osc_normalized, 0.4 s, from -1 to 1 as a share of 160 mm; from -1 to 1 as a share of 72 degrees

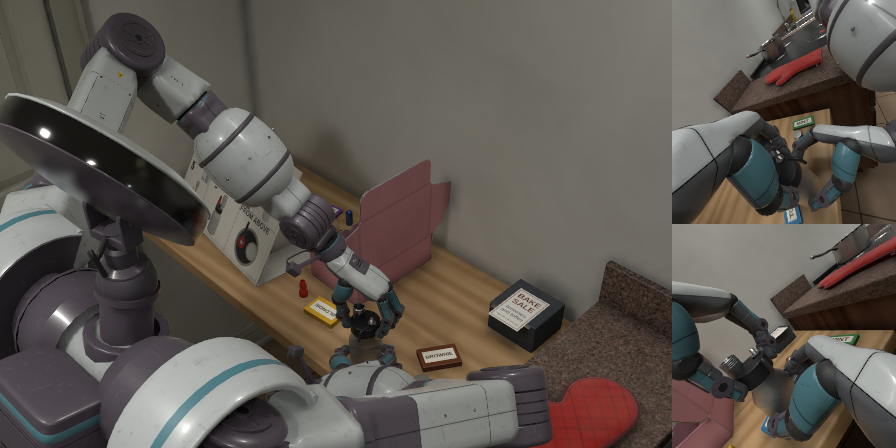R 586 105 67, 73 56 -38, 61 -79 0, 59, tips 22 17 153, 30 97 155, 6 96 154. L 593 112 142, 1 1 -100, -47 88 1, 50, tips 23 -22 153, 34 -91 154, 9 -94 154. Base. Camera -280 -701 1299, 56 57 -60, 69 -72 -3

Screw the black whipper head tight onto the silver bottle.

[0.000, 0.000, 0.000, 0.000, 0.000, 0.000, 0.25, 0.000, 0.000, 0.000, 0.000, 0.000, 0.000, 0.000, 0.000, 0.000, 0.001, -0.005, -0.002, 0.003, -0.002, -0.103, 0.40, 0.000, 0.000, 0.000, 0.000, 0.000, 0.000, 0.000, 0.000, 0.000, 0.000, 0.000, 0.000]
